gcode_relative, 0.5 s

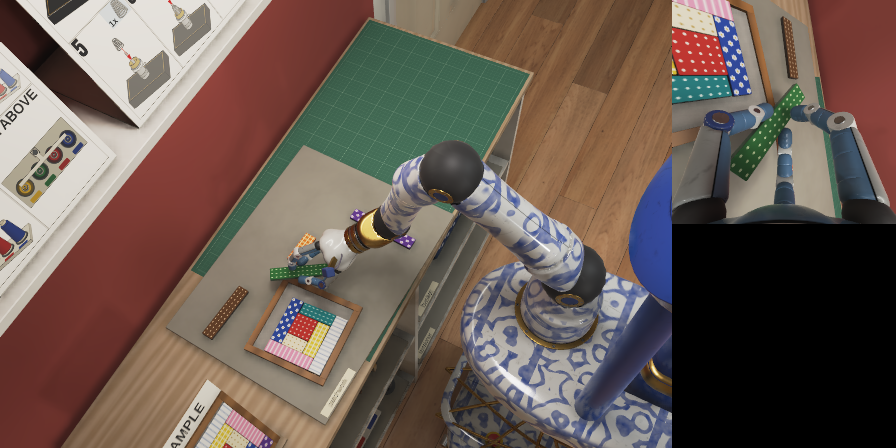R 574 141 80, 66 49 -57, 73 -58 35, 26, tips 0 -23 146, 15 9 145, -19 13 146. Base. Camera 60 632 1447, 31 -39 -86, -87 -49 -9

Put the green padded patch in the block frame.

G91 G1 X-43.0 Y13.5 Z-6.4 A0.9 B-0.7 C-19.3 S10.7
